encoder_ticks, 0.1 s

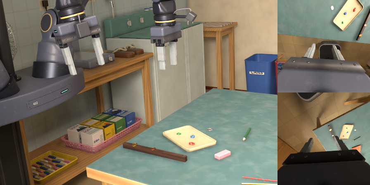R joints -17 21 -2 103 -22 54 52, 460 -138 1027, 15 6 -99, 41 90 12, 74. L joints -10 41 0 80 -22 63 18, 545 153 967, 1 0 -100, -5 -100 0, 58. Torso joints 528. Camera 1136 -944 1254, -52 80 -29, 85 52 -8
1851,2285,2028,3222,1802,2661,2637,74,1933,2519,2043,2964,1798,2764,2249,58,528

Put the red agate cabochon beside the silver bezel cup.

1814,2290,1978,3296,1788,2507,2858,63,1899,2618,2050,2877,1795,2754,2269,34,528
